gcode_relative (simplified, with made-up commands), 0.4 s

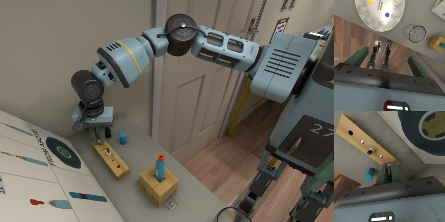R 471 -643 56, 0 0 -100, 68 -73 0, 12. L 429 -52 290, 0 0 -100, 0 -100 0, 110. Base. Camera 714 -219 547, -66 -43 -62, -60 80 7

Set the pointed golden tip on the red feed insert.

T1 G91 G1 X-0.3 Y34.5 Z69.0 A0.1 B0.0 C7.3 S11.1
